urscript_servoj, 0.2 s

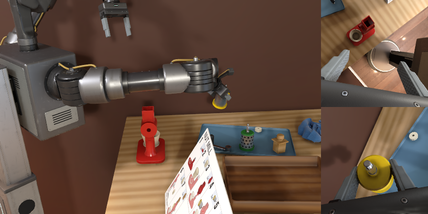R joints 96 48 -106 88 -31 -18 139, 747 -337 220, 77 17 -61, -10 -92 -38, 55. L joints 139 7 -93 89 -62 55 104, 399 -61 518, -12 -36 -93, -99 6 11, 90. Torso joints 761. Base. Camera -409 -1165 769, 62 67 -40, 72 -69 -4
servoj([1.6693, 0.8435, -1.8499, 1.5344, -0.5369, -0.3194, 2.4291]) # right
rq_move(128) # right
servoj([2.4272, 0.1175, -1.6167, 1.5481, -1.0769, 0.9639, 1.8071]) # left
rq_move(46) # left
set_torso([0.761])
set_base([0.000, 0.000, 0.0000])

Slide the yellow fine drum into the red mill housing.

servoj([1.6953, 0.9616, -1.8023, 1.6456, -0.3946, -0.1087, 2.3515]) # right
rq_move(151) # right
servoj([2.3347, 0.0957, -1.6395, 1.4011, -1.0165, 0.8943, 1.7842]) # left
set_torso([0.759])
set_base([0.000, 0.000, 0.0003])
